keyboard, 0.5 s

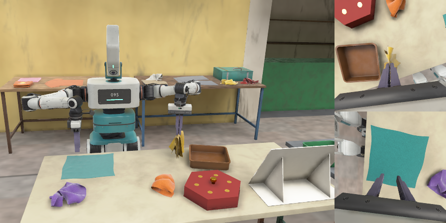R -466 703 1520, 0 100 0, 22 0 -98, 46. L 87 630 1608, 0 100 0, -100 0 0, 3. Base. Camera 1606, 1 30 95, 100 -4 0

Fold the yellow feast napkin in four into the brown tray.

L> d32 f27 w11 e2 z3
